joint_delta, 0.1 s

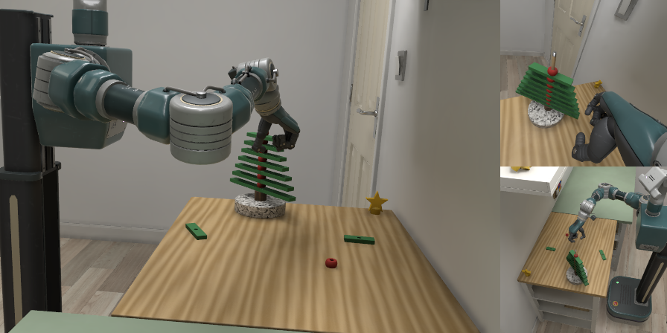R joints 80 34 -74 116 72 -66 47, 457 84 190, -17 21 -96, 76 65 0, 22, tips 17 21 107, 17 73 108, 7 44 74, -10 41 66, -21 39 59. Torso joints 629. Base. Camera 471 -1115 409, -5 98 -21, 100 6 5

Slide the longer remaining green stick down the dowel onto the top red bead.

R479553503526506509477499t500500500i500500500m500500500r500500500l500500500 B500500500
